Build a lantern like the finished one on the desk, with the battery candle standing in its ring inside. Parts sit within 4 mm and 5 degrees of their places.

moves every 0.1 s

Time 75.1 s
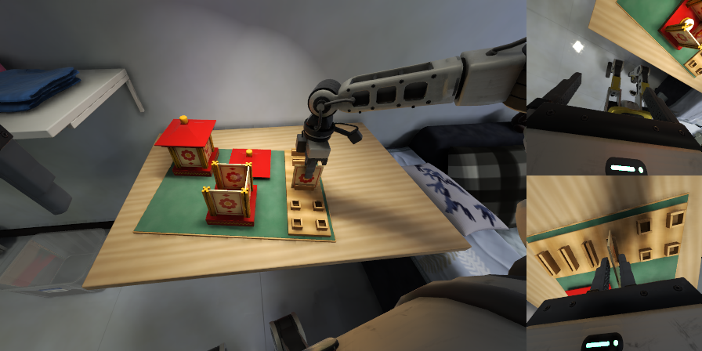C545 R534597348500600500496500400009e594518314 L438539274501600500594499534110e384497229 E481546

hold
hold
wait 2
R500490500
R499480500500499500500
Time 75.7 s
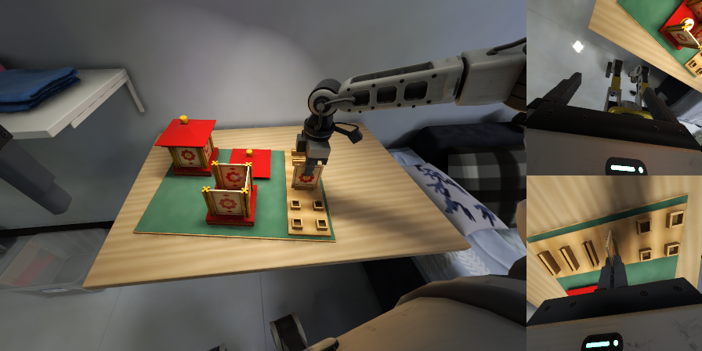C545 R534595348500600500496500400002e594518314 L438539274501600500594499534110e384497229 E481546

R498473500501495500500
R496470499500490499500
R490470498500485500500
R483473496500482500500
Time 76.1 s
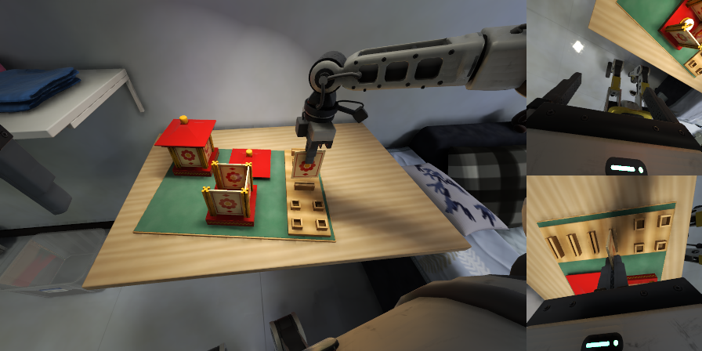C545 R532583348500600500510500400002e594514313 L438539274501600500594499534110e384497229 E481546

R479477495500481500500
R476480495500481500500e481487507
R474483495500482500500
R473484494500482500500
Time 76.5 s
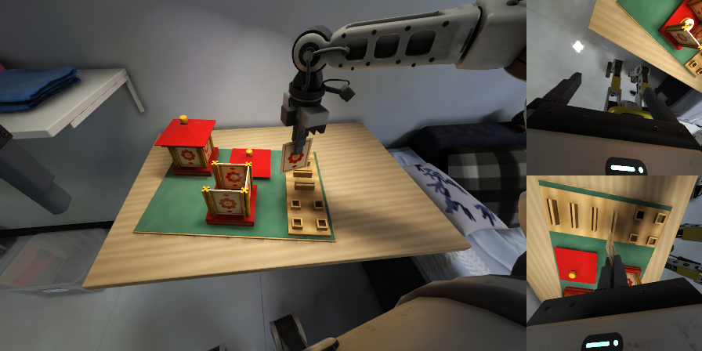C545 R522574345500600500537500407002e587509316 L438539274501600500594499534110e384497229 E481546

R472485494499481500500
R472487494500481500500
R471488494500482500500
R471489493500482500500
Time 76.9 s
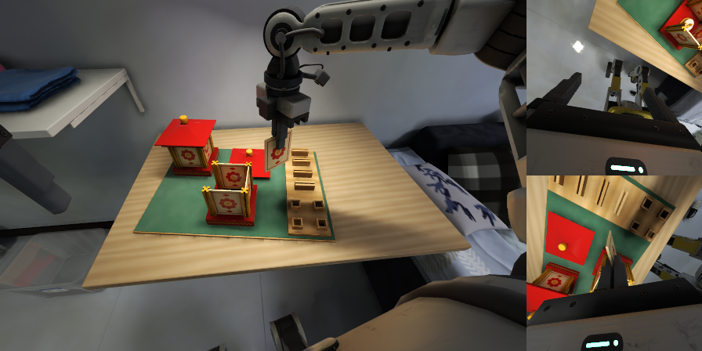C545 R511568343500600500559500419002e578506319 L438538274501600500594499534110e384497229 E481546

R470489493500482501500
R470490494500481501500
R470492494500481500500
R470494493500482500500e472495503
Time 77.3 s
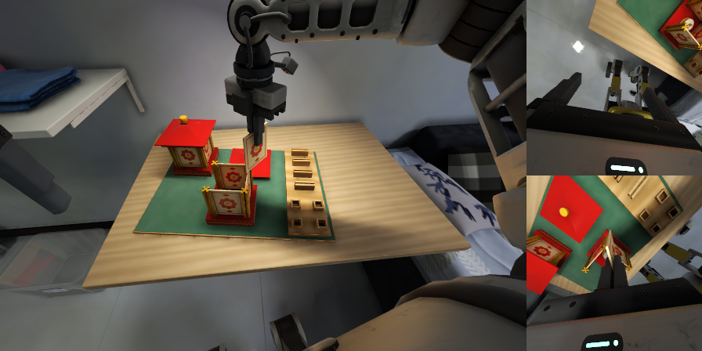C545 R497563340500600500581500441002e567505321 L438538274501600500594499534110e384497229 E481546

R469496493500482500500e472496502
R469496494500482500500e471499502
R469499493500481500500e471501502
R469500493500481501500
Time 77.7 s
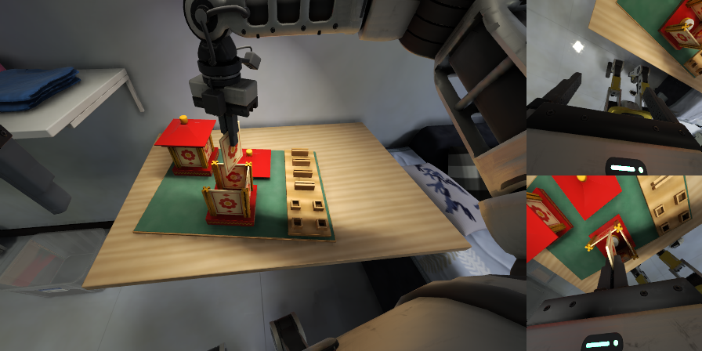C545 R483562337500600499594500466002e554504322 L438538274501600500594499534110e384497229 E481546

R469502493500482501500
R471505494500483500500
R478507496500486500500
R486508497500489500500
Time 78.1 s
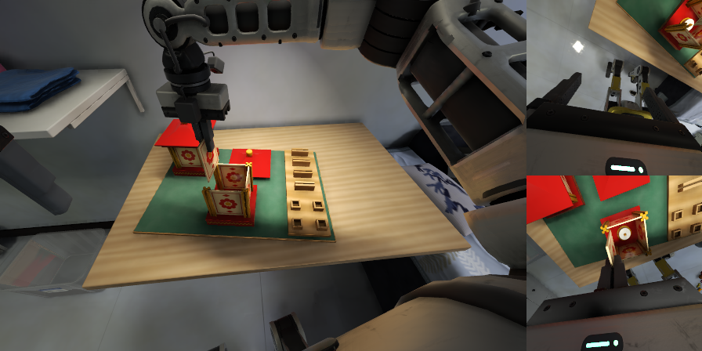C545 R471564334500600499600500490002e543506322 L438539274501600500594499534110e384497229 E481546

R494506499
hold
hold
hold
R500501499
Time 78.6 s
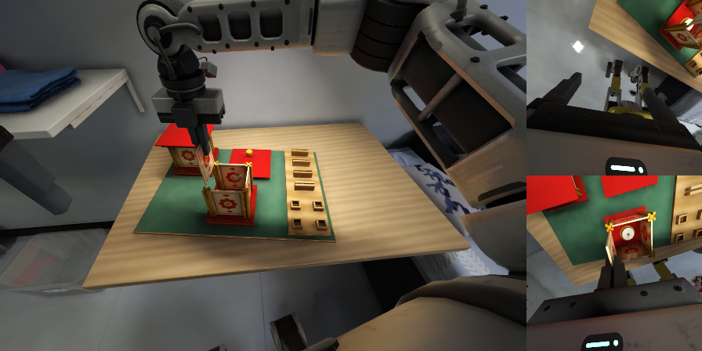C545 R470566334500600499600500495002e541507322 L438539274501600500594499534110e384497229 E481546

R500503499
R500505499
R500506500
R500508500
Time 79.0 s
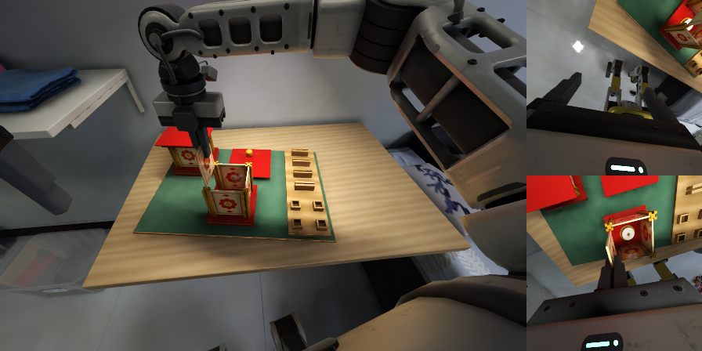C545 R470568333500600499600500495002e541508322 L438539274501600500594499534110e384497229 E481546

R500511500
R500517500
R500523500
R500528501
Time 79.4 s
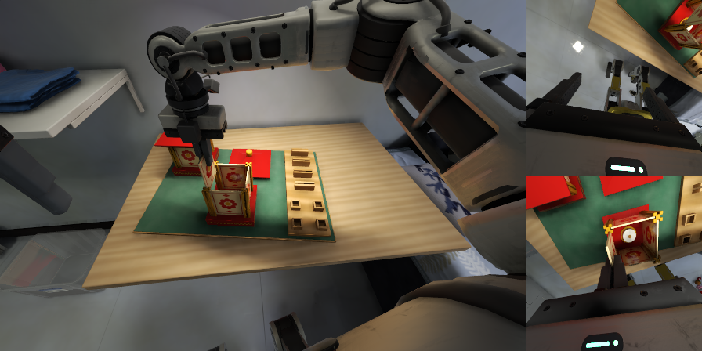C545 R470575333500600499600500495002e541512323 L438539274501600500594499534110e384497229 E481546

R500529500
R500528500
R500526500
R500522500
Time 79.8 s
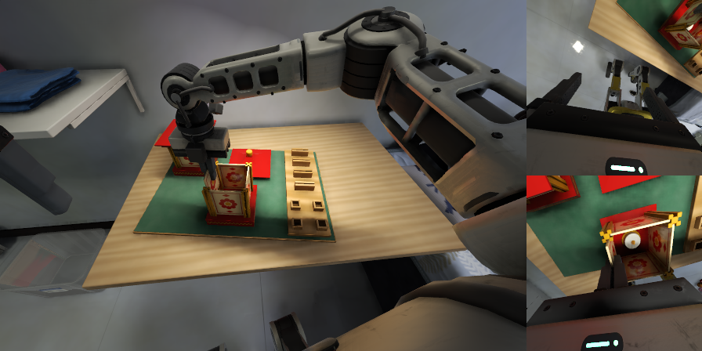C545 R470587333500600499600500495002e540518325 L438539274501600500594499534110e384497229 E481546

R500517500e498504500
R500512500e498503500
R500506500
R500503500
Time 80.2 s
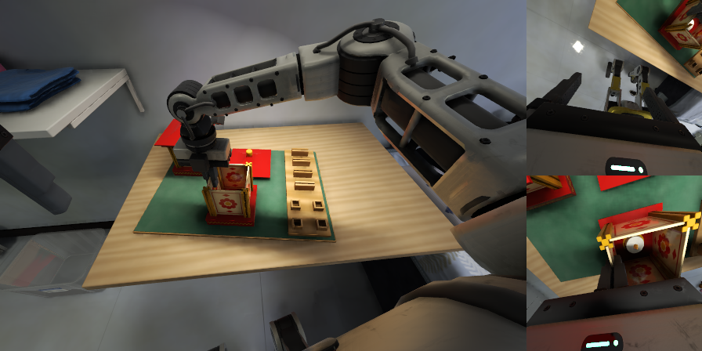C545 R470592333500600499600500495002e539520325 L438539274501600500594499534110e384497229 E481546

hold
hold
R500500500500500500515
hold
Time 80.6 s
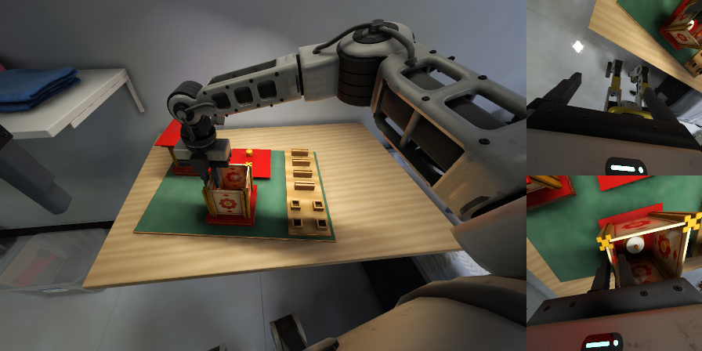C545 R470593333500600499600500495017e539520325 L438539274501600500594499534110e384497229 E481546

hold
hold
R500499500
R500491500
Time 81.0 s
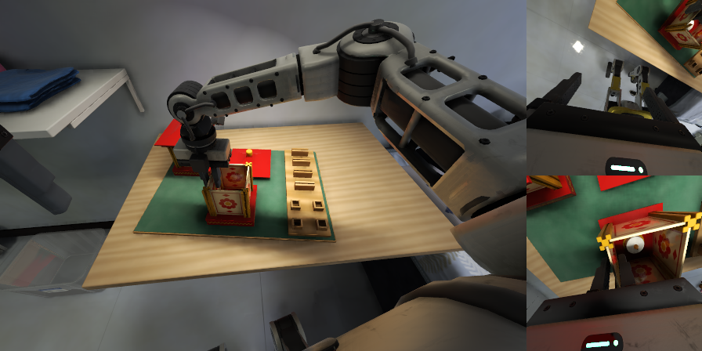C545 R470592333500600499600500495017e539520325 L438539274501600500594499534110e384497229 E481546

R500482500
R501477500
R502476502500500500504
R506480512
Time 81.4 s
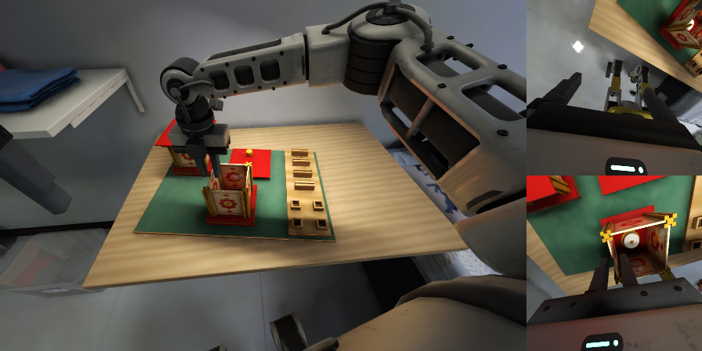C545 R470582334500600500600500495021e541516324 L438539274501600500594499534110e384497229 E481546

R511486524500500500505
R516494536
R520500544500500500506
R522508546
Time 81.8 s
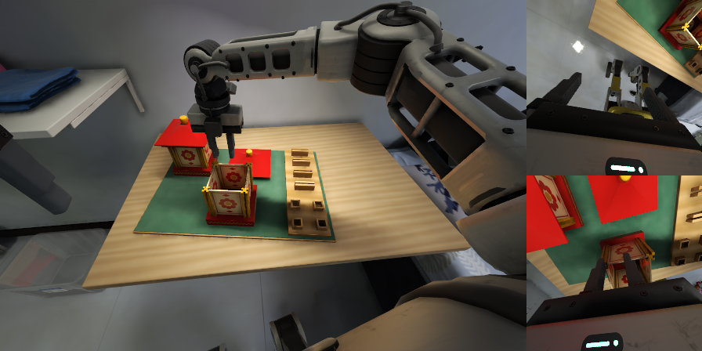C545 R478580351500600499600500495032e544516325 L438539274501600500594499534110e384497229 E481546

R521514545501500500506
R520520543
R519523541501499500504
R517524536
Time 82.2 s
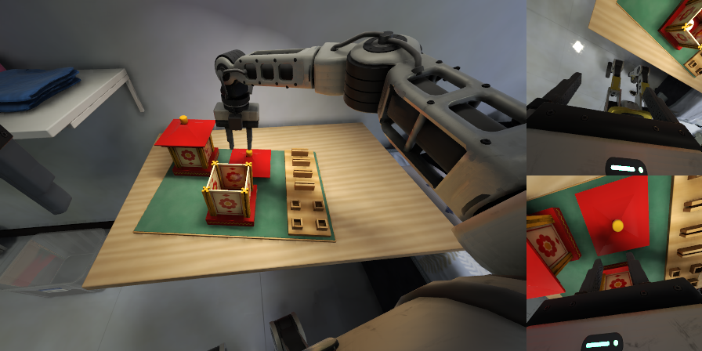C545 R486589369500600500600500496042e544523326 L438539274501600500594499534110e384497229 E481546

R515523531
R511518523
R507512515
R503505507
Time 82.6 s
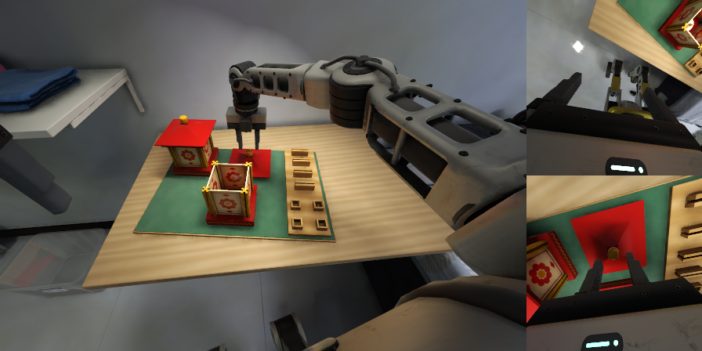C545 R491596378500600500600500496042e540530325 L438539274501600500594499534110e384497229 E481546

R500501503500501500503
hold
R500500499500500500500
R500500499
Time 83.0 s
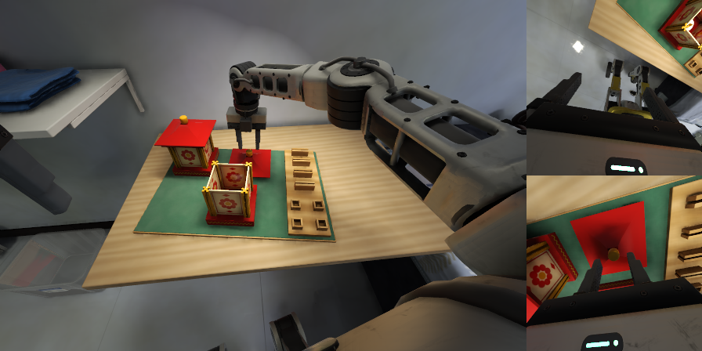C545 R491596378500600500600500496045e539530325 L439539274501600500594499534110e384497229 E481546

hold
hold
hold
R499508501500500500495
R499516501
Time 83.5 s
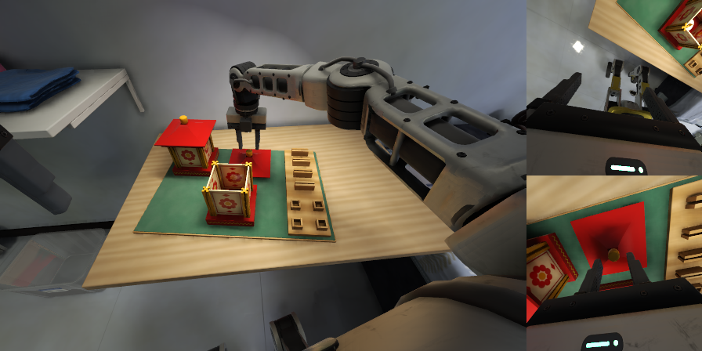C545 R490597378500600500600500495040e538531325 L439539274501600500594499534110e384497229 E481546

R499519500
R500516501
R500510500
hold
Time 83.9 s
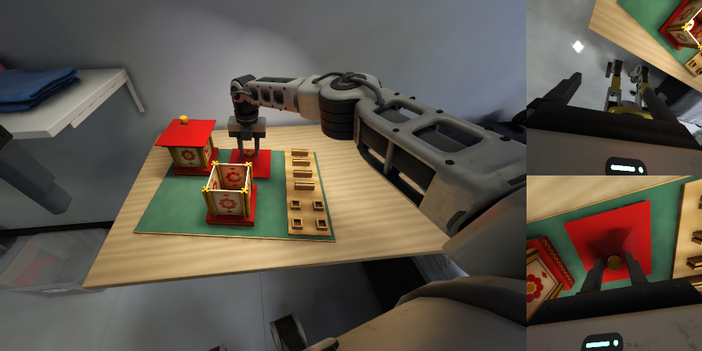C545 R490604378500600500600500495040e536535324 L438539274501600500594499534110e384497229 E481546

R500500500
R501500500500500500460
hold
hold
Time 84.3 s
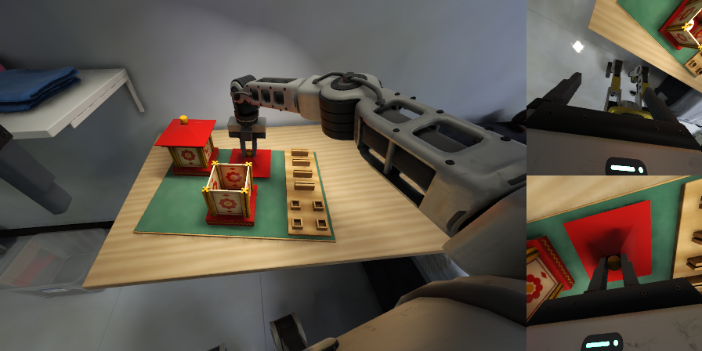C545 R490604378500600500600500496021e537535324 L438539274501600500594499534110e384497229 E481546

hold
hold
hold
R500490500
R499479500
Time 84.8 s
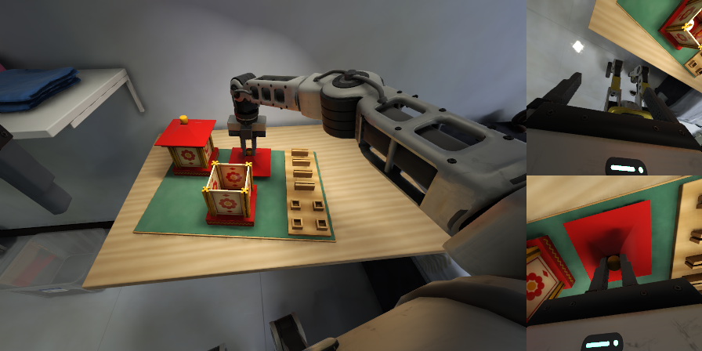C545 R490601378500600500600500496021e537534325 L438539274501600500594499534110e384497228 E481546

R499465498
R499455495
R498449491
R497450485e513468499
